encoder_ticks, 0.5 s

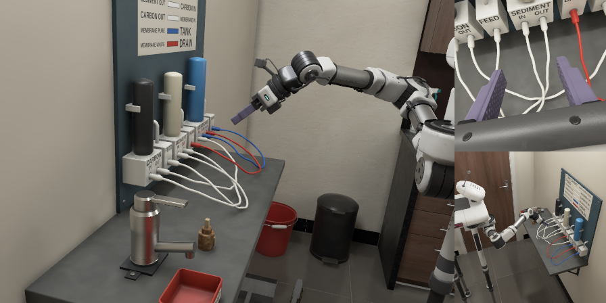R joints 93 107 -68 123 -95 61 44, 728 -172 234, 74 -3 -68, -5 -100 -1, 60. Torso joints 581. Camera 569 839 466, 17 -93 -31, -98 -20 7
3104,3264,1271,3443,973,2743,2545,60,581

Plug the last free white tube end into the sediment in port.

done
